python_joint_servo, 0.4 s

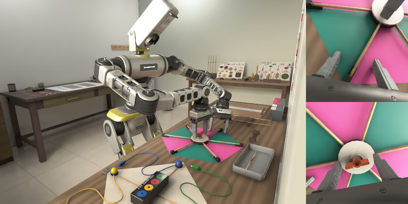R joints 67 -2 -85 84 -114 93 86, 373 88 44, 0 0 -100, -4 -100 0, 68. L joints 17 70 -40 110 -87 51 -54, 379 241 16, 18 -57 -80, -95 -30 0, 69. Torso joints 348. Base. Camera 877 -643 419, -74 63 -24, 66 75 -3
right.servo_j([1.161, -0.027, -1.476, 1.459, -1.985, 1.628, 1.500])
right.gripper.move(0.068)
left.servo_j([0.296, 1.215, -0.702, 1.913, -1.511, 0.891, -0.937])
left.gripper.move(0.069)
torso.move(0.348)
base.move(0.000, 0.000, 0.000)

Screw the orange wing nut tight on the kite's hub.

right.servo_j([1.204, -0.011, -1.441, 1.526, -1.958, 1.676, 1.538])
left.servo_j([0.314, 1.240, -0.696, 1.956, -1.528, 0.913, -0.882])
left.gripper.move(0.068)
